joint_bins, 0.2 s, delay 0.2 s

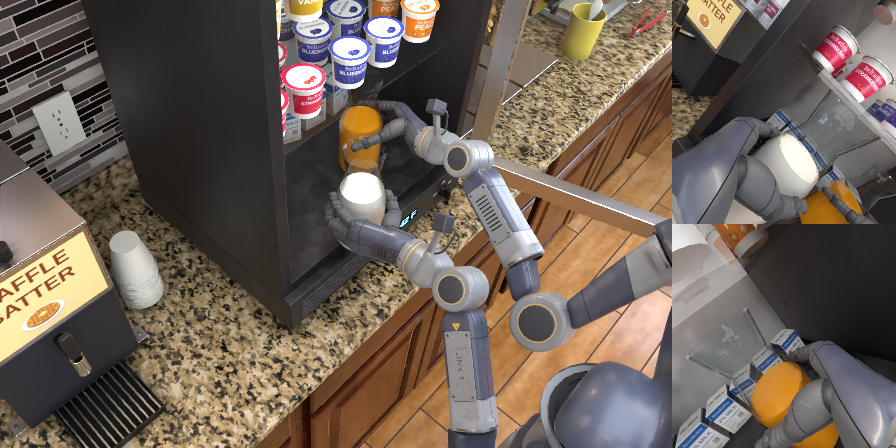R joints -46 49 62 86 -15 -38 50, 708 -134 228, 77 54 -33, 57 -82 0, 96, tips 15 -13 123, 21 106 124, 4 106 125, -12 107 122, -27 101 104. L joints 1 16 -35 111 -38 -54 124, 562 24 257, 77 -62 -14, -63 -78 0, 77, tips 15 -4 125, 21 -96 126, 3 -96 125, -13 -95 122, -29 -93 108. Torso joints 658. Camera 118 587 1051, 43 -48 -77, -73 -69 2

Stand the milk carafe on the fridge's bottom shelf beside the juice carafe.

126 122 129 140 134 120 126 255 128 128 128 128 128 128 128 128 128 128 128 128 128 128 128 125 143 133 106 129 134 137 166 128 128 128 128 128 128 128 128 128 128 127 127 128 128 128 128
